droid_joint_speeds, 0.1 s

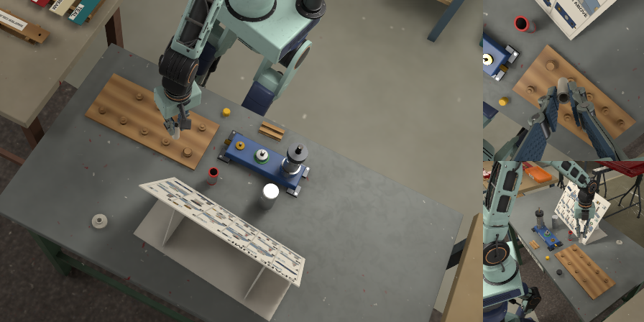R joints -16 22 -2 110 0 49 124, 462 114 164, -1 -1 -100, 94 -33 0, 18. Torso joints 354. Base. Camera 978 559 1495, -38 -18 -91, -64 75 12

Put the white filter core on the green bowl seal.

[-0.47, -0.16, 0.09, 0.24, -0.04, -0.07, 0.65, 0.93, 0.000, 0.000, 0.000, 0.00]
